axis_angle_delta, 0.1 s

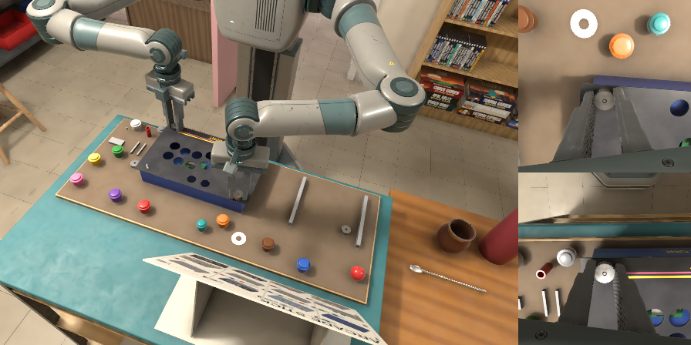R 454 -119 85, 0 0 -100, 15 99 0, 23. L 620 150 84, 0 0 -100, 23 -97 0, 23. Base. Camera 1128 319 825, -62 -15 -77, -32 94 8

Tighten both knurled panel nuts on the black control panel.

right position: 0.0 0.0 0.0; rotation: 0.04 0.10 -0.99 0.7; gripper: 1.3
left position: 0.0 0.0 0.1; rotation: -0.06 0.00 -1.00 0.9; gripper: 1.3
base: 0.0 0.0 0.0
